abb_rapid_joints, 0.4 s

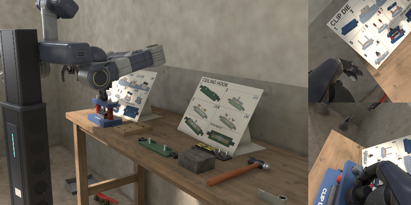R joints 12 103 -94 100 81 -52 35, 411 113 150, 1 -1 -100, 51 86 0, 33, tips 14 22 124, 24 70 125, 6 71 125, -10 43 56, -22 42 51. L joints 85 79 -58 86 93 -87 -26, 448 449 203, 0 0 -100, -91 42 0, 70, tips 15 -4 125, 24 -89 126, 7 -89 126, -10 -40 66, -22 -39 59. Torso joints 522. Base. Camera -814 -1274 526, 75 63 -22, 64 -77 0
T_ROB_R: MoveAbsJ [12.3,103.2,-93.8,99.7,81.3,-52.4,34.9], vmax, fine, tool0;
T_ROB_R: g_MoveTo 33.3;
T_ROB_R: Set_thumb [13.7,22.1,124.0];
T_ROB_R: Set_index [24.3,69.6,125.1];
T_ROB_R: Set_middle [5.9,71.1,125.4];
T_ROB_R: Set_ring [-10.4,43.1,56.0];
T_ROB_R: Set_little [-21.9,41.8,50.5];
T_ROB_L: MoveAbsJ [84.5,79.4,-58.4,86.1,93.0,-87.0,-26.0], vmax, fine, tool0;
T_ROB_L: g_MoveTo 70.5;
T_ROB_L: Set_thumb [14.9,-3.8,124.6];
T_ROB_L: Set_index [24.1,-89.4,125.6];
T_ROB_L: Set_middle [6.6,-89.3,125.6];
T_ROB_L: Set_ring [-10.1,-40.0,66.3];
T_ROB_L: Set_little [-21.8,-39.4,59.3];
Set_torso [522.3];
Set_base [0.0,0.0,0.0];

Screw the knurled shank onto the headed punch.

T_ROB_R: MoveAbsJ [-1.6,104.4,-95.3,99.1,66.4,-80.9,88.3], vmax, fine, tool0;
T_ROB_R: g_MoveTo 18.6;
T_ROB_R: Set_thumb [18.2,51.8,114.1];
T_ROB_R: Set_index [21.9,54.9,121.0];
T_ROB_R: Set_middle [5.5,54.8,120.2];
T_ROB_R: Set_ring [-10.7,42.7,55.8];
T_ROB_R: Set_little [-21.4,41.8,50.4];
T_ROB_L: MoveAbsJ [84.6,79.4,-58.3,86.2,93.0,-87.0,-26.0], vmax, fine, tool0;
T_ROB_L: g_MoveTo 70.8;
T_ROB_L: Set_thumb [14.9,-3.9,124.6];
T_ROB_L: Set_index [24.0,-89.9,125.5];
T_ROB_L: Set_middle [6.6,-89.1,125.6];
T_ROB_L: Set_ring [-10.2,-39.9,66.2];
T_ROB_L: Set_little [-20.8,-39.5,58.6];
Set_base [0.0,-0.1,0.0];
